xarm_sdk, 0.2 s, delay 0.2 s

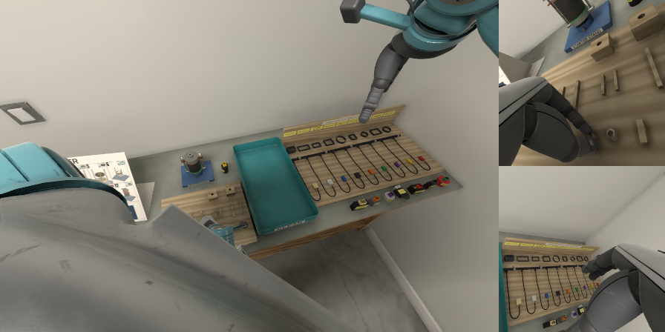R 458 22 577, 0 0 -100, 100 0 0, 96, tips 15 -12 123, 21 106 124, 4 106 125. L 209 296 25, 0 0 -100, -19 -98 0, 0, tips 15 -36 125, 16 -56 126, 7 -44 67. Base. Camera 76 41 781, 51 33 -79, 55 -84 0
right.set_servo_cartesian([458.3, 21.8, 576.9, -180.0, 0.0, 90.0])
right.set_gripper_position(850)
right.move_thumb(15.0, -12.0, 123.1)
right.move_index(21.2, 105.6, 124.3)
right.move_middle(4.0, 106.3, 125.3)
left.set_servo_cartesian([208.7, 296.0, 25.4, -179.9, -0.1, -11.0])
left.set_gripper_position(0)
left.move_thumb(14.9, -35.9, 124.7)
left.move_index(16.0, -56.3, 125.7)
left.move_middle(6.8, -44.1, 66.8)
base.move(0.0, 0.0, 0.0)

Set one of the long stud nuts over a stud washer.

left.set_servo_cartesian([229.2, 333.7, 52.8, -179.9, -0.1, -10.0])
left.move_thumb(16.3, -44.1, 122.7)
left.move_index(17.2, -48.6, 123.8)
left.move_middle(6.8, -44.1, 64.8)
base.move(0.0, -0.2, 0.0)
